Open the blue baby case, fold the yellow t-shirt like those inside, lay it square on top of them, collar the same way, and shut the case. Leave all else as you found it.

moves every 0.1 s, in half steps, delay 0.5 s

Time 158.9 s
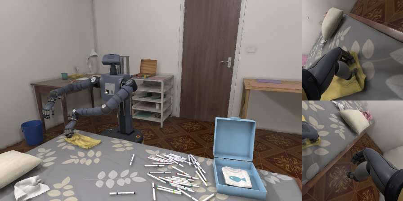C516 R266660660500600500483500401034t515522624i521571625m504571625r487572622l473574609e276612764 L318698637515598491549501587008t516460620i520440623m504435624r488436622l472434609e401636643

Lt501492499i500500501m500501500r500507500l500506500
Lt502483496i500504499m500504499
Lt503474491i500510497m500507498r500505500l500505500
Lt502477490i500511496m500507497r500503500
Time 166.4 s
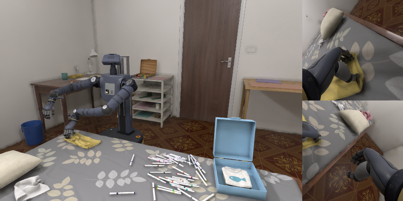C516 R266660660500600500483500401034t515522624i521571625m504571625r487572622l473574609e276612764 L317698637509599494549501587050t515485624i521421626m504420625r487422622l473420609e403637642

Li501492500m500497500
hold
hold
hold
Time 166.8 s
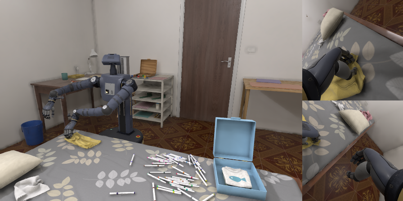C516 R266660660500600500483500401034t515522624i521571625m504571625r487572622l473574609e276612764 L317698636509599494549501587031t516473623i521428625m504426625r487428622l473426609e403637642

hold
L501504498
L501506498i500498501
Li500499501
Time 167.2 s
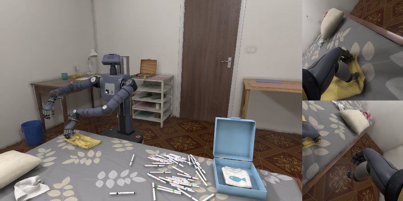C516 R266660660500600500483500401034t515522624i521571625m504571625r487572622l473574609e276613764 L317698636509599494549501587046t515483624i521421625m504423625r487423622l473421609e403637642

L501508498
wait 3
Lt500498500i500501500m500502500r500502500l500502500
Lt500491499i500505499r500505500l500505500
Lt501480496i500511498m500505499l500505500
Lt502474493i500515497m500507498r500504500l500504500
Lt502481495i500514498m500507499r500504500l500504500
Lt501493499m500505500r500505500l500505500
Lt498521506i500492502m500497502r500497500l500497500
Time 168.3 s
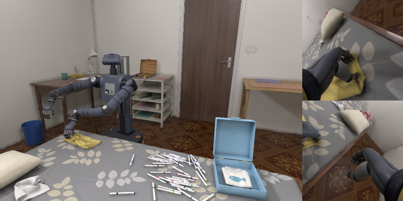C516 R266660660500600500483500401034t515522624i521571625m504571625r487572622l473574609e276612764 L317698636508599493549502587044t515483624i521423625m504423625r487424622l473422609e403637642

L500508503i500489503m500495502r500495499
L500500500500500500500i500488503m500494502
Lt500508501i500488502m500495501l500499500
Li501490501
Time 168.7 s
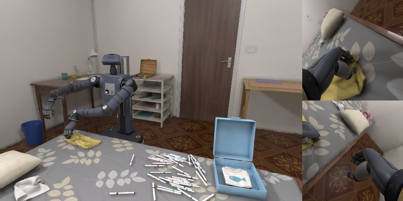C516 R266660660500600500483500401034t515522624i521571625m504571625r487572622l473574609e276612764 L317698636508599493549502587009t517457618i521435623m504431624r487429622l472428609e403637642

Lt500501500r500501500
hold
hold
Lm499500500
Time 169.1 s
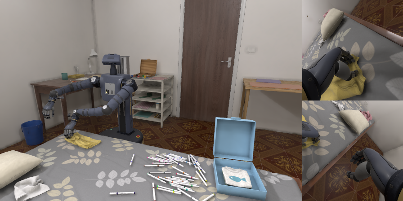C516 R266660660500600500483500401034t515522624i521571625m504571625r487572622l473574609e276612764 L317698636508599493549502587036t515478624i521428626m504427626r487426621l472424609e403637642

Lt500502500i500494500m499498500r500498501l500497500
L502500501500500500500
L503500503t500505500i500491500m500494500r500495500l500495500
L503498505499502502500m500496500
L503498505496502502500t500505500i500493499m501496500r500495500l500496500
L503500505495500503500t500504500i500499499m501499500
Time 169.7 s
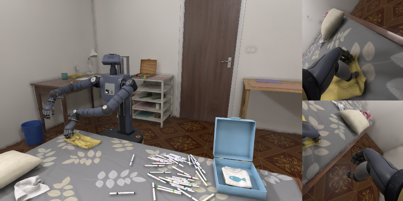C516 R266660660500600500483500401034t515522624i521571625m504571625r487572622l473574609e276612764 L317698636508599493549502587041t515480624i521424626m503425626r487426621l472424609e403637642

L503500505495500503500i500503500
L503500503495500503500i500505500
L502502501
L500502500i500502500
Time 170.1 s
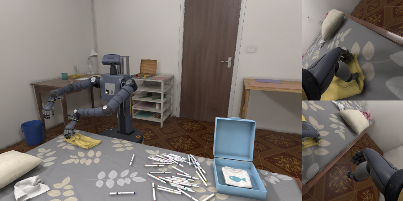C516 R266660660500600500483500401034t515522624i521571625m504571625r487572622l473574609e276612764 L317697637507599492550503587051t515484624i521416626m503420626r487421621l472419609e404638642

hold
hold
hold
L500506500t501502500
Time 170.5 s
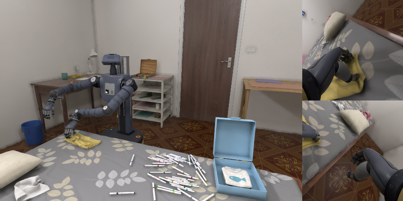C516 R266660660500600500483500401034t515522624i521571625m504571625r487572622l473574609e276612764 L318697637505599488549508587053t515486624i521418625m504419626r487419622l472417609e405638642

hold
L501508498
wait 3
L503510500
hold
L503508500497500500500
Lt501497500i500502500m500502499r500506500l500506500
L501510498t501486499i500507500m500504499
Lt502476496i500512498m500507498
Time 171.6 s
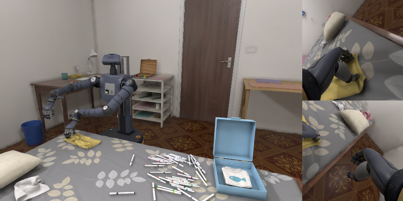C516 R266660660500600500483500401034t515522624i521571625m504571625r487572622l473574609e276612764 L318698637505599489549507587053t514487624i521419625m504419626r487419622l472417609e405638642

Lt503475495i500511498m500506499r500503500l500502500
Lt502481495i500510498m500507499r500505500l500504500
L500504500t500496500i500504500m500505500r500507500l500506500
L502506501t499504503i500502501m500504501r500507500l500507500
Lt499508503i500500501r500505500l500505500
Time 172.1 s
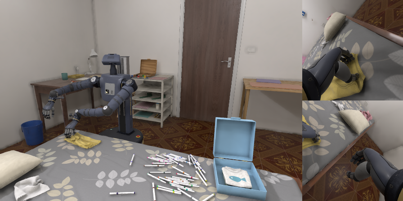C516 R267660660500600500483500401034t515522624i521571625m504571625r487572622l473574609e276612764 L317698638505599488550508587046t514483624i521424625m504422625r487424622l472423609e404639642

L502508501m500502501r500505500l500504500
Lt500507502l501504500
Lt500507503i500499501l500502500
Lt500511503i500496501m500498500r500497500l500497500
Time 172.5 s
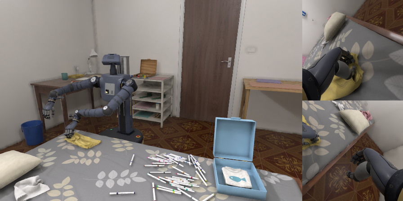C516 R266660660500600500483500401034t515522624i521571625m504571625r487572622l473574609e276613764 L318699637505599487549509587016t516462620i521433624m504430624r487430622l472428609e405639642

Lt499515503i500493501m500495500r500492500l500491500
Lt499517503i500491501m500494500r500490500l500490500
Lt500518503i500492501
Lt500520502i500495500
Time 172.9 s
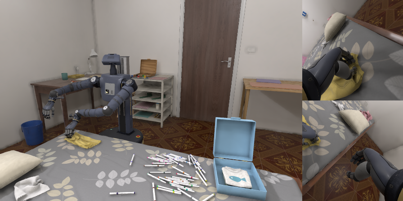C516 R266660660500600500483500401034t515522624i521571625m504571625r487572622l473574609e276612764 L317698637505599487549509586016t516464621i521434624m504432625r487435622l472434609e405639642

L503510503t500521503
Lt500522503i500499500
Lt501513502r500504500l500503500
L506512502t501497501i500505500m500502500r500505500l500505500
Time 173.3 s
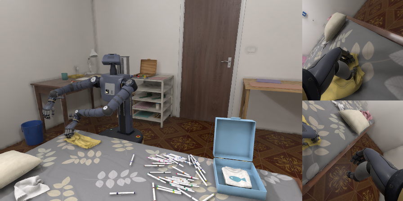C516 R266660660500600500483500401034t515522624i521571625m504571625r487572622l473574609e276612764 L317698637505599487549509586027t515468622i521426625m504426625r487426622l472424609e404639642

L505510504t502486497i500509498m500504499
L504510501t503478494i500513497m500506498
Lt503474491i500514497m500508498r500503500l501503500
Lt502486496i500508499r500504500l500503500
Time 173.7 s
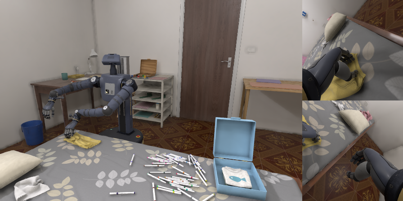C516 R266660660500600500483500401034t515522624i521571625m504571625r487572622l473574609e276612764 L317698637505599487549509587036t514476623i521424625m504426625r487426622l472424609e404639642

L502504501t500501501i500503500m500504500r500505500l500505500
L502506501t499508504i500500501m500501501r500505500l500505500
Lt499510504i500499501r500504499
L502508501t499509504i500497501m500500501l500503500
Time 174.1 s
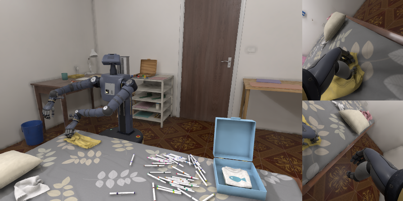C516 R266660660500600500483500401034t515522624i521571625m504571625r487572622l473574609e276613764 L318699637505599487549509587006t517455618i521436623m504432623r487430622l472428609e405639642

Lt499507503i500497501r500502500
Lt499507503i500496501m500499501r500502500
Lr500501500
Lt499511503i500496502m500498501r500498500l500497500
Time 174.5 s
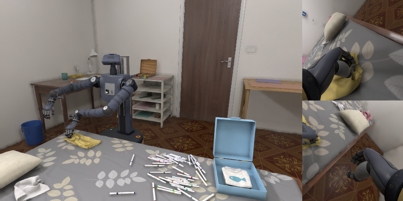C516 R266660660500600500483500401034t515522624i521571625m504571625r487572622l473574609e276612764 L318699637505599487549509586005t516457620i521438623m504435624r487435622l472434609e405639642

L503508500t499514503i500496501m500497501r500495500l500494500
Lt499515503i500495501r500494500l500494500
L503508500t500516503m500497500
Lt500517503i501496501
Lt500518503
Lt500518503i500499500
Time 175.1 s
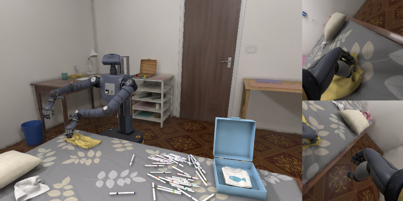C516 R266660660500600500483500401034t515522624i521571625m504571625r487572622l473574609e276612764 L317699637505599487549509586009t516459621i521436624m504435625r487437622l472435609e405639643

Lt500506502i500502499r500505500l500505500
Lt501493499i499508498m500503499
Lt502481494i499513497m500506498
Lt504473489i499516495m500508497
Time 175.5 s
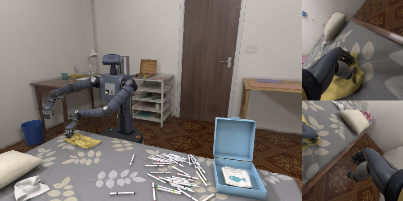C516 R266660660500600500483500401034t515522624i521571625m504571625r487572622l473574609e276612764 L317698637505599487549509586020t515466622i521431626m504431625r487431622l472430609e405639642

L500508497500500500500t504472486i500515494m500509497r500502500l501501500
Lt503483492i500512496m500506499r500503500l501503500
Lt503479489i500515495m500505499
Lt503481490r500503500l500503500
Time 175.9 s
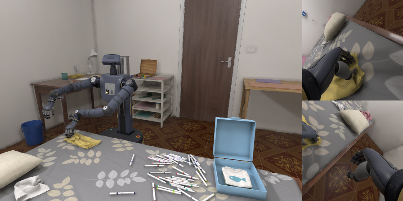C516 R266660660500600500483500401034t515522624i521571625m504571625r487572622l473574609e276612764 L318698637505599487549509586017t514466622i521436624m504433624r487435622l472434609e405639642

L501508498t503478488i499518494m500505499r500504500l500503500
Lt503479489i499517494l500503500
Lt504475485i499520492m500506498r500503500l500503500
L501508498i499521492r500503500l500503500
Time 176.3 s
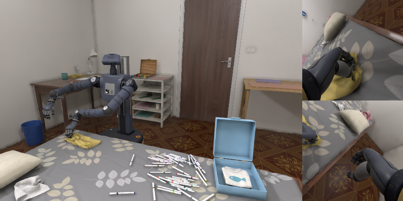C516 R267660660500600500483500401034t515522624i521571625m504571625r487572622l473574609e276612764 L318699637505599487550509586000t516453619i521440623m504441622r487438622l473436609e405639642

Lt504473483i498522491m500506498
L500508500t504472482r500502500
Lt504471482i498523490m501505498r500502500l500501500
Lm501505498r500502500l500502500
